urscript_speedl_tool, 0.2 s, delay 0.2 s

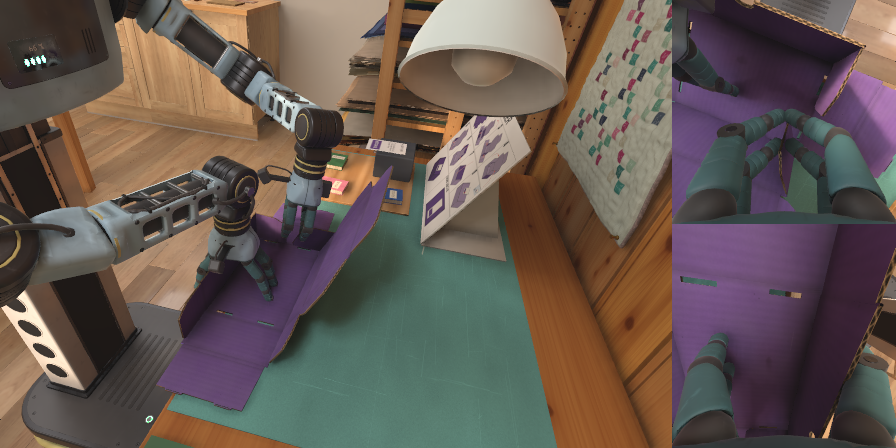R -153 524 510, -4 100 0, -99 -4 11, 112, tips 19 -67 132, 19 67 131, -19 67 132, -19 -66 131. L -52 472 609, -18 98 -10, -11 8 99, 0, tips 19 8 130, 19 -6 130, -19 -7 131, -19 9 131. Base. Camera 1246, 4 59 81, 100 -7 0

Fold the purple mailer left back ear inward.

speedl(in_tool([0.002, 0.000, 0.000, 0.00, 0.00, 0.00]), a=5) # right
rq_move(0) # right
set_thumb([0.000, 0.000, 0.000]) # right
set_index([0.000, -0.005, -0.003]) # right
set_middle([0.000, 0.000, 0.000]) # right
set_ring([0.000, 0.000, 0.000]) # right
speedl(in_tool([-0.019, -0.073, 0.022, 0.00, -0.16, -0.96]), a=5) # left
rq_move(255) # left
set_thumb([0.000, 0.000, 0.000]) # left
set_index([0.000, 0.000, 0.000]) # left
set_middle([0.000, 0.000, 0.000]) # left
set_ring([0.000, 0.000, 0.000]) # left
set_base([0.000, 0.000, 0.00])
